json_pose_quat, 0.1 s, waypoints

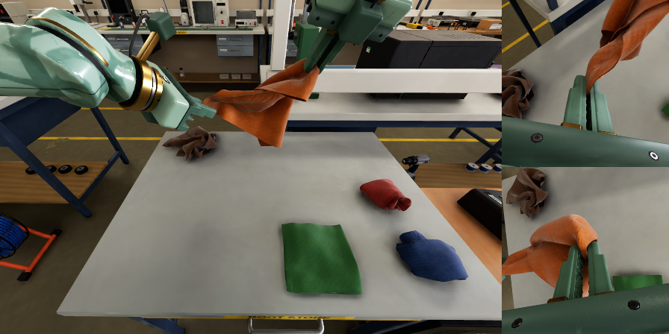R 557 -110 1173, 48 22 -85, 8 -98 -20, 8. L 554 87 1089, 64 -50 -58, -74 -61 -28, 2. Base. Head 0 43. Camera 197 0 1268, 73 0 -68, 0 -100 0
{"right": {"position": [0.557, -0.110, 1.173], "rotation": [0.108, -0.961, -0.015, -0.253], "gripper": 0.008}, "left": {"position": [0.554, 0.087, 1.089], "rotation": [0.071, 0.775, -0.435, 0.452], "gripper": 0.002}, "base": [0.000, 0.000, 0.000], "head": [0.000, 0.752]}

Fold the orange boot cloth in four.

{"right": {"position": [0.551, -0.109, 1.154], "rotation": [0.135, -0.942, -0.102, -0.291], "gripper": 0.005}, "left": {"position": [0.553, 0.090, 1.132], "rotation": [0.032, 0.791, -0.483, 0.373], "gripper": 0.000}}
